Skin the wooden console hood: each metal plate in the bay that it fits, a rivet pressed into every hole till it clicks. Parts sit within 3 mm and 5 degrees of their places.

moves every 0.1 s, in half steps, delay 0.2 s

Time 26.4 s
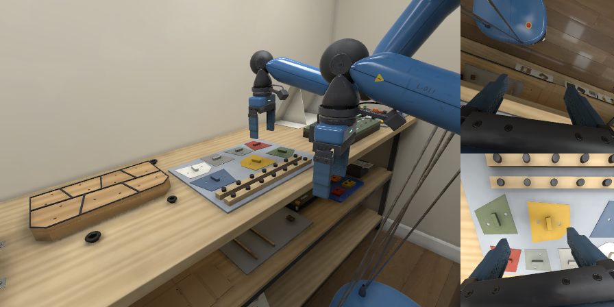C522 R526560444500600500435500424094e602520426 L548560352500600500435500424094e614522311

hold
R503500503
R508500507500502500500
R523502519500508500500
R545506535500516500500
R567510556500522500500
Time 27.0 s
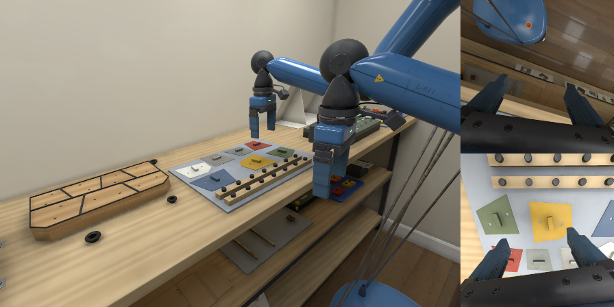C522 R527560445500600500434500425094e602520427 L548560352500600500435500424094e614522311

R589514572500528500500
R600516583500532500500
R603516586500534500500
R605514587501536498500
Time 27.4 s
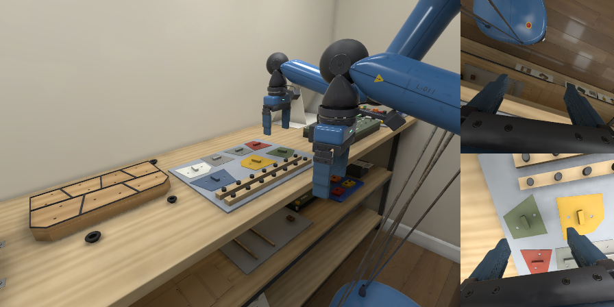C522 R546563461499600500419499441094e617527430 L548560352500600500435500424094e614522312

R605512587501536498500
R605510587501534498500
R605506587501534498500
R602506588501536498500
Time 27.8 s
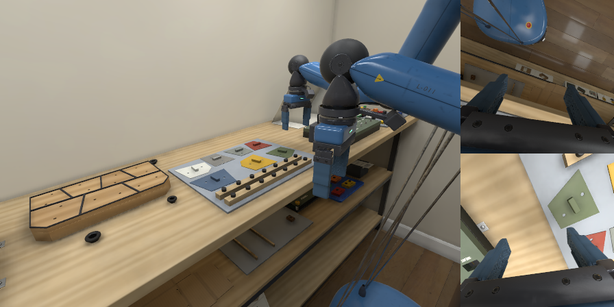C522 R570566479500600499407499464094e629530431 L548560352500600500435500424094e614522312

R601508585503534499500
R590510575503530499500
R573508563501524498500
R548506543501516498500
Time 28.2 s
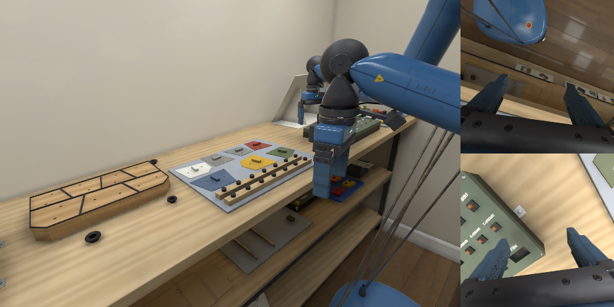C522 R589567495499600500401499486094e634530433 L548560352500600500435500424094e614522312

R525502524503508499500
R509500510
R501498503500502500500
hold
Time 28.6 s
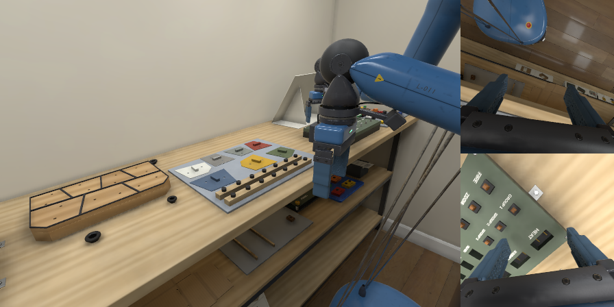C522 R598568503500600500400500497094e636530436 L548560352500600500435500424094e614522311

hold
hold
R500500500 B500502497
B499507488
B498514475
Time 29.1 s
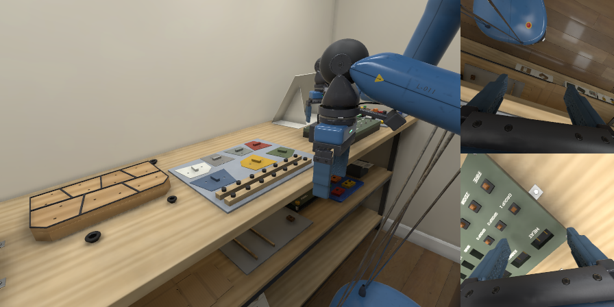C522 R598568503500600500400500497094e636530436 L548560352500600500435500424094e614522311

B498522463
B498529453
B497534444
B497538436
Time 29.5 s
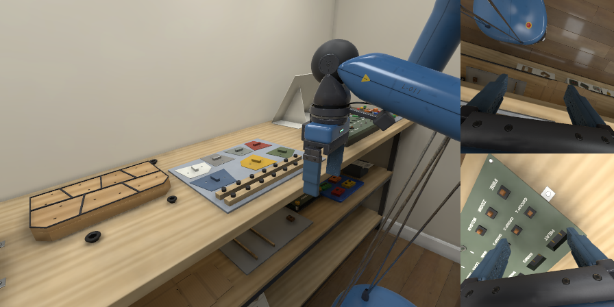C522 R607568500500600499400500506094e638530431 L544560353500600500428500430094e607522308

B498541430
B498543426
B497544424
B497545424
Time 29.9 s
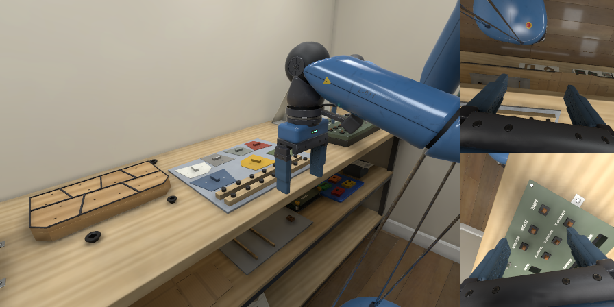C522 R624568487500600500403500526094e640530414 L532560356500600500416500446094e587522300

B498543427
B498540431
B497536437
B497532446
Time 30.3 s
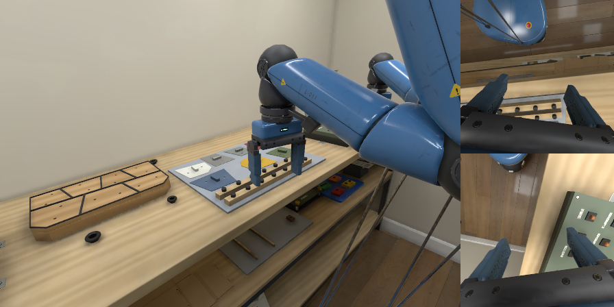C522 R640568470500600500412500547094e640530395 L521560363500600500406500466094e561522296

B498526456
B499519467
B499512478
B499506490
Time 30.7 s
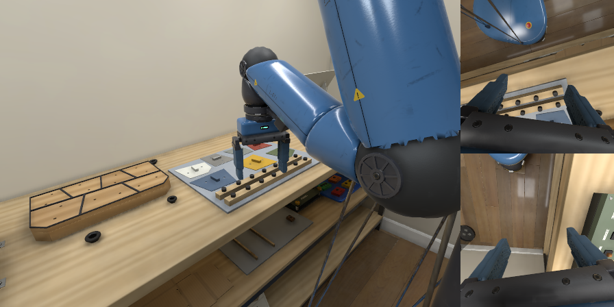C522 R648568456500600500420500560094e636530381 L514560369500600500402500481094e542522297

hold
hold
hold
hold
